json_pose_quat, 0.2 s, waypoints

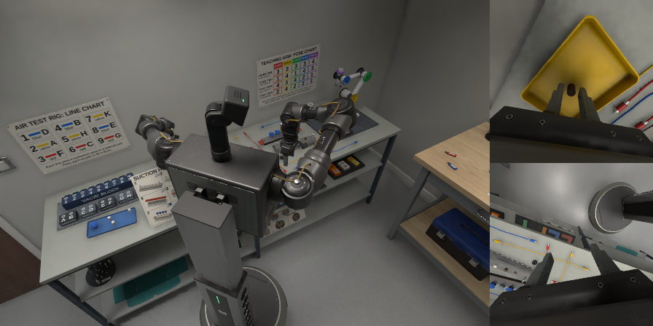R 493 -106 256, 0 0 -100, -100 10 0, 71. L 456 655 31, 0 0 -100, -25 -97 0, 28. Base. Camera -528 -395 1248, 64 34 -69, 41 -91 -7
{"right": {"position": [0.493, -0.106, 0.256], "rotation": [0.000, 0.672, -0.740, -0.001], "gripper": 0.071}, "left": {"position": [0.456, 0.655, 0.031], "rotation": [0.000, 0.992, -0.127, -0.002], "gripper": 0.028}, "base": [0.000, 0.000, 0.000]}

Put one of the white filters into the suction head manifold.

{"left": {"position": [0.455, 0.655, 0.056], "rotation": [-0.001, 0.992, -0.127, -0.001]}}
